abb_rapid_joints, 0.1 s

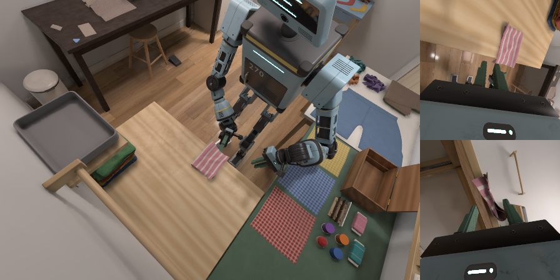R joints 41 4 -93 58 -103 -79 45, 390 58 734, 87 33 36, -33 -14 93, 56. L joints 23 38 2 131 59 -88 42, 415 260 892, 38 -45 -81, 9 -85 52, 16. Torso joints 441. Base. Camera 879 252 1709, -42 -24 -87, -70 70 14
T_ROB_R: MoveAbsJ [41.0,3.5,-92.9,57.6,-103.1,-78.9,44.7], vmax, fine, tool0;
T_ROB_R: g_MoveTo 55.6;
T_ROB_L: MoveAbsJ [22.8,37.9,1.6,131.0,59.3,-88.2,42.4], vmax, fine, tool0;
T_ROB_L: g_MoveTo 15.7;
Set_torso [440.8];
Set_base [0.0,0.0,0.0];

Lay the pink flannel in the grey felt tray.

T_ROB_R: MoveAbsJ [43.0,2.3,-94.1,56.3,-101.2,-79.1,44.9], vmax, fine, tool0;
T_ROB_R: g_MoveTo 57.6;
